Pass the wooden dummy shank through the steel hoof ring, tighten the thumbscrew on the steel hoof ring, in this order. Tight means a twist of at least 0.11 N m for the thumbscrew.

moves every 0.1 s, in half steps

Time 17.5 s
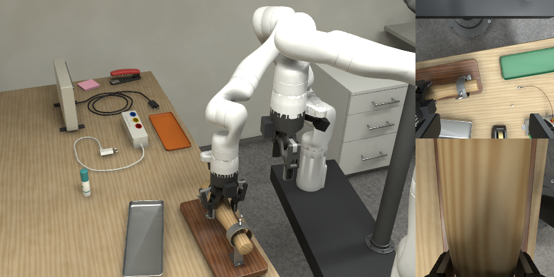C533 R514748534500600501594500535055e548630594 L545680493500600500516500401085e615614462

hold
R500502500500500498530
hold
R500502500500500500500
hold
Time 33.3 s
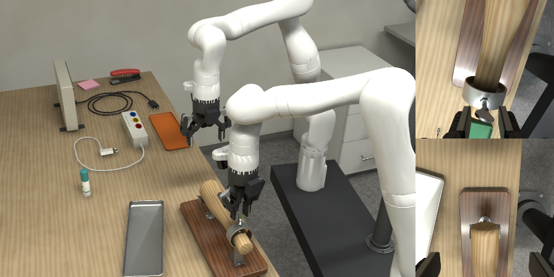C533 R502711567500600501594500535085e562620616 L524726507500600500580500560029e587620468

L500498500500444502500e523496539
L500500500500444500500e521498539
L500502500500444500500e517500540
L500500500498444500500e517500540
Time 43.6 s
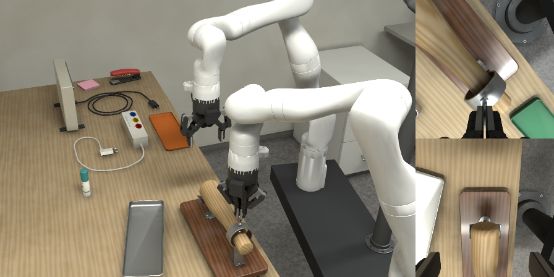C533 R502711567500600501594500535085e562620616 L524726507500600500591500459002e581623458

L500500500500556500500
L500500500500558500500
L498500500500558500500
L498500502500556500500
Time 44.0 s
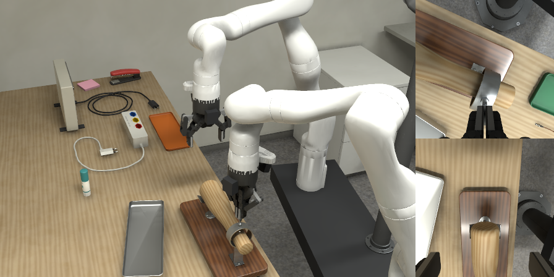C533 R502711567500600501594500535085e562620616 L524726507500600500564500423002e578624455

L500500500500556500500
L500500500502558500500
L500500500500558500500
L500500502500556500523
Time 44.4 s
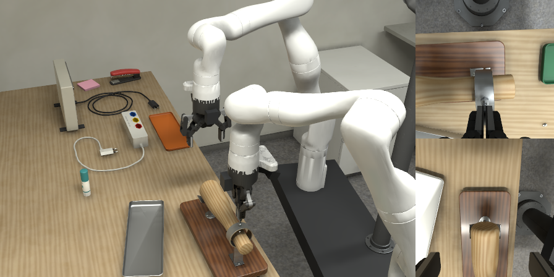C533 R502711567500600501594500535085e562620616 L524726507500600500530500405002e576625452

L498500500500556500500
L500500500500544500500
L500500500500520500500
L500502500
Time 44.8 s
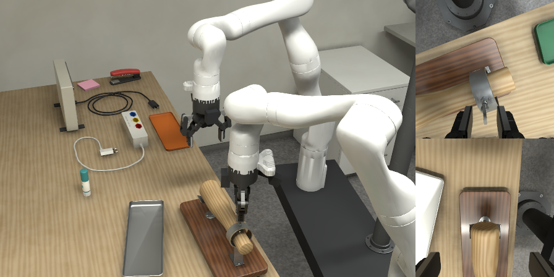C533 R502711567500600501594500535085e562620616 L524726507500600500499500400029e574627450

hold
hold
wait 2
L502500500500474500500
L502500500500450500500
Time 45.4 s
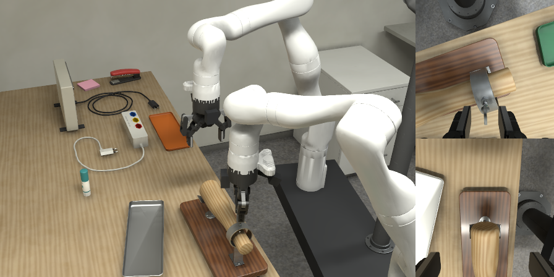C533 R502711567500600501594500535085e562620616 L524726507500600500508500400029e574626450

L500500500500444500500
L498500500500442500500
L498498500500442500500
L500498500502444500500
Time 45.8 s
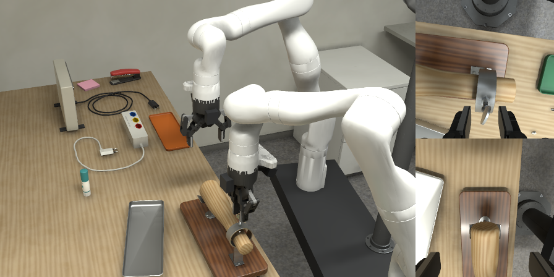C533 R502711567500600501594500535085e562620616 L524726508500600500550500413029e577625454

L500500498500444500500
L502500500500444500500
L500500502500444502500
L500500500500444500500
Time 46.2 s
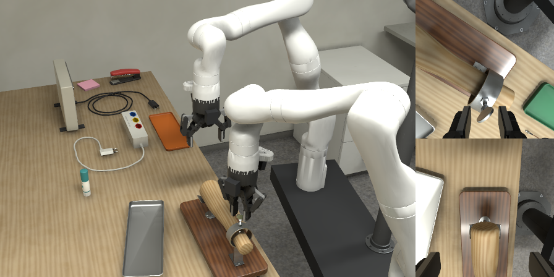C533 R502711567500600501594500535085e562620616 L524726507500600500579500439029e580623457

L500500500500444500500
L500500498500446500500
L500500502500446500500
L500500500500446502500
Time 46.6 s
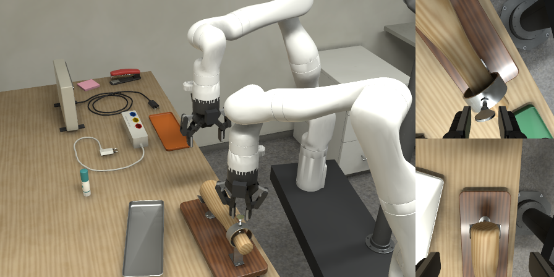C533 R502711567500600501594500535085e562620616 L524726507500600500599500484029e581622460

L500498500500446502500
L500500500500446500500
L500500500500446500500
L500500500500446500500
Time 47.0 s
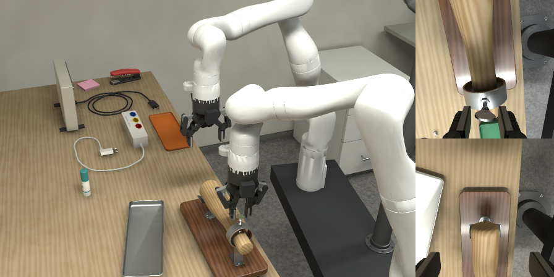C533 R502711567500600501594500535085e562620616 L524726507500600500596500526029e584621462

L500500500500446500500e514496522
L500500500500446500500e522494535
L500500500500444500500e524494539
L500500500500444500500e523496539
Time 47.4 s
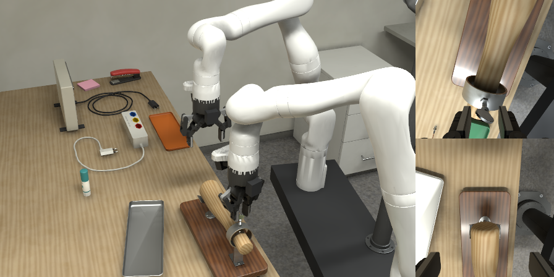C533 R502711567500600501594500535085e562620616 L524726507500600500576500565029e587620469

L500498500500444502500e522496537
L500500500500444502500e522498537
L500502500500444500500e517500540
L500500500500444500471e517502542
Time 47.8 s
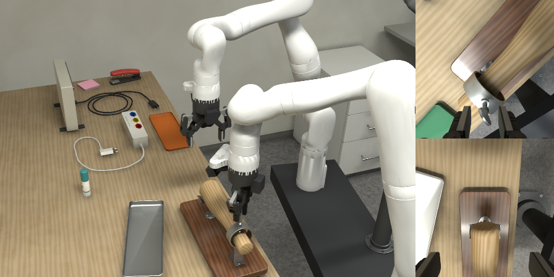C533 R502711567500600501594500535085e562620616 L524726507500600501541500591029e592620478

L500500500498444500500e514502538
L500500500498446500500e508502525
L500500500500458500500e504502514
hold
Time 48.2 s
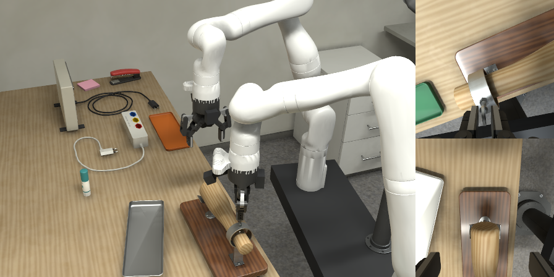C533 R502711567500600501594500535085e562620616 L524726507499600500502500600006e595620483

L500502500500496500500
hold
hold
hold
hold
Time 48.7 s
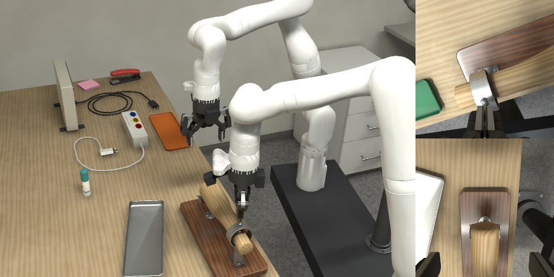C533 R502711567500600501594500535085e562620616 L524726507499600500500500600002e595620483

L500502500500526500500e491498481
L500502500500550500500e484498464
L500502500500558500500e483498460
L500502500502558500500e481500460
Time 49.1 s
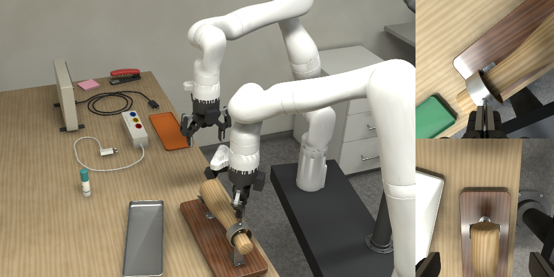C533 R502711567500600501594500535085e562620616 L524726507499600499536501593002e592620478

L500502500502558500500e481500458
L500502500500558500500e479502459
L500502500500558498500e477504459
L500502500502558498500e475506459
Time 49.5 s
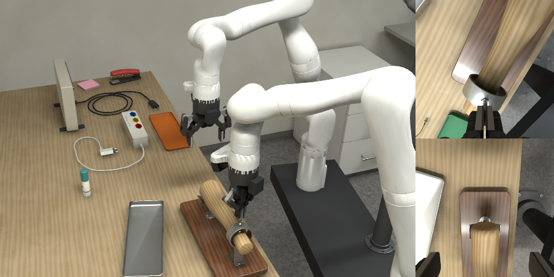C533 R502711567500600500594500535085e562620616 L524726507499600500573501569002e588620469

L500502500502556498500e478506465
L500502500500556500500e484504476
L500502500500556500500
L500502500500554498500
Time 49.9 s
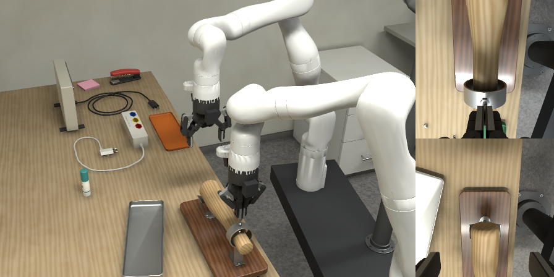C533 R502711567500600501594500535085e562620616 L524726508499600500595501531002e585621463

L500502500500554498500
L500502500500554500500
L500502500500554500500
L500502500500554500500
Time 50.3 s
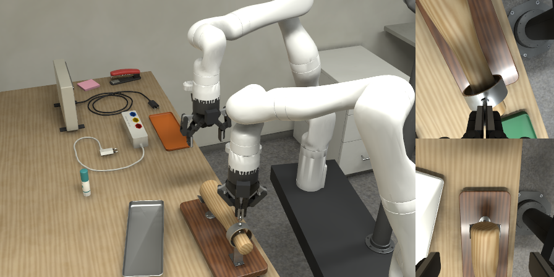C533 R502711567500600501594500535085e562620616 L524726508499600500599501490002e583622461

L498502500500554498500
L498502500500556498500
L498502500500556500500
L498502500500554500500
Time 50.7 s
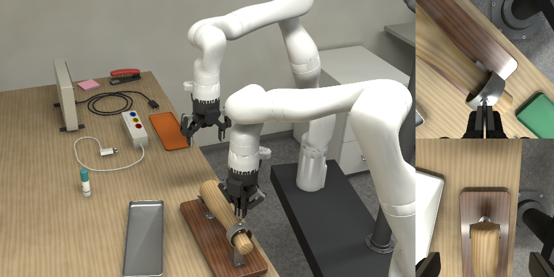C533 R502711567500600501594500535085e562620616 L524726507500600500586500449002e581623458

L498502500500554500500
L498502500500556500500
L498502500500556500500
L498502500500556500500
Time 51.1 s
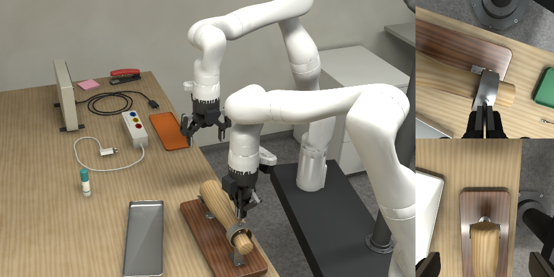C533 R502711567500600501594500535085e562620616 L524726507500600500556500417002e579624455

L498502500500558500500
L498502500500558500500
L498502500500558500523
L498502500500556500500
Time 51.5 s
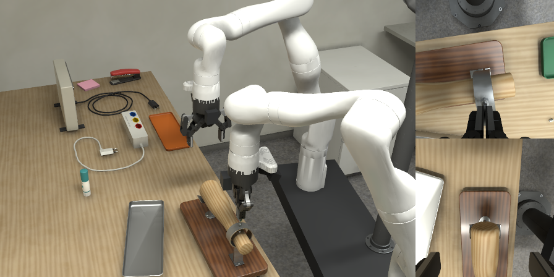C533 R502711567500600501594500535085e562620616 L524726507500600500514500401002e576625452

L498502500500544500500
L498502500500522500500
L500500500500506500500
hold
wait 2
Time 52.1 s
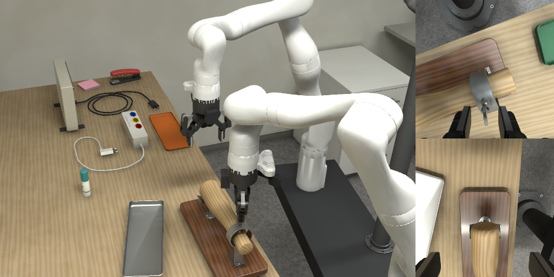C533 R502711567500600501594500535085e562620616 L524726507500600500499500400029e574626450

hold
L500498500500474500500
L500498500500450500500
L500500502500444500500
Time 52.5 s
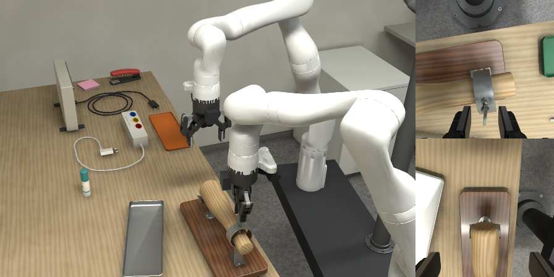C533 R502711567500600501594500535085e562620616 L524726508500600500524500403029e576625452

L500500500500444500500
L500500500500442500500
L500500500500442500500
L500500500500444500500
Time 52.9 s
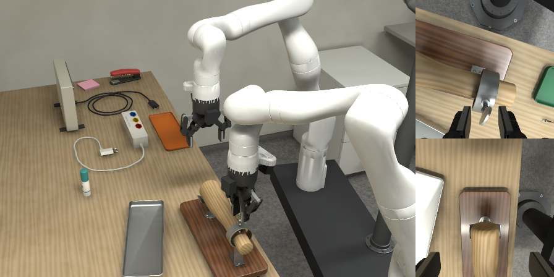C533 R502711567500600501594500535085e562620616 L524726507501600500564500423029e578624455

L500498500500444500500
L500500500500444500500
L500500500500446500500
L500500500500446500500
